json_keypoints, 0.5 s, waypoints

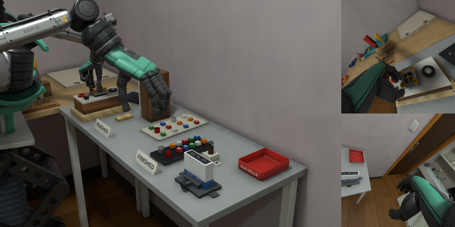R 261 -479 343, 1 -1 -100, 77 -63 1, 60, tips 15 9 124, 21 84 125, 4 84 125, -12 85 122, -27 87 109. L 396 337 131, 0 0 -100, 33 -95 0, 24, tips 15 -28 125, 23 -66 125, 7 -66 125, -10 -40 66, -21 -39 59. Base. Camera -43 -1186 645, 43 82 -39, 88 -47 -3
{"right": {"points": [259.9, -477.1, 463.1, 229.9, -453.5, 342.5, 291.8, -504.0, 343.7], "thumb": [15.2, 9.4, 124.2], "index": [21.0, 84.2, 125.4], "middle": [4.1, 84.5, 125.3], "ring": [-12.4, 85.1, 121.7], "little": [-27.4, 86.5, 109.4]}, "left": {"points": [395.5, 337.2, 251.3, 403.2, 316.9, 131.3, 389.0, 358.0, 131.3], "thumb": [15.2, -27.5, 124.7], "index": [23.3, -66.2, 125.1], "middle": [6.6, -65.9, 124.7], "ring": [-9.6, -40.5, 66.4], "little": [-20.9, -39.1, 59.2]}, "base": [0.0, 0.0, 0.000]}

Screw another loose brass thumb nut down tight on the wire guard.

{"right": {"points": [260.3, -477.9, 463.5, 230.0, -454.1, 343.0, 292.3, -505.0, 344.1], "thumb": [15.2, 8.8, 124.4], "index": [21.0, 84.6, 125.5], "middle": [4.1, 84.7, 125.3], "ring": [-12.4, 84.9, 121.7], "little": [-27.4, 86.6, 109.4]}, "left": {"points": [396.7, 339.0, 237.3, 403.6, 320.1, 117.3, 390.4, 358.4, 117.3], "thumb": [15.2, -31.5, 123.7], "index": [23.3, -64.2, 125.2], "middle": [6.6, -63.9, 124.7], "ring": [-9.6, -40.5, 66.0], "little": [-21.2, -39.1, 59.1]}, "base": [-0.1, 0.2, 0.000]}
